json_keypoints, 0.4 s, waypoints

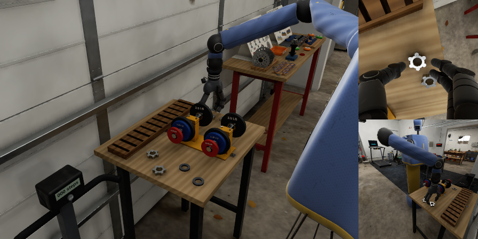R 816 -343 53, 0 0 -100, -19 -98 0, 59, tips 0 -42 176, 15 40 178, -15 40 178. Base. Camera -73 807 831, 61 -62 -50, -71 -70 1
{"arm": {"points": [815.7, -343.8, 172.7, 823.5, -304.5, 52.9, 808.5, -382.4, 52.6], "thumb": [0.0, -41.8, 176.3], "index": [15.2, 40.0, 177.8], "middle": [-15.2, 40.0, 177.9]}, "base": [0.0, 0.0, 0.000]}

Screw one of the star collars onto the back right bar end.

{"arm": {"points": [818.3, -344.0, 145.1, 821.0, -307.1, 25.0, 816.6, -381.3, 25.1], "thumb": [0.0, -37.8, 176.3], "index": [15.2, 36.0, 177.8], "middle": [-15.2, 36.0, 177.9]}}
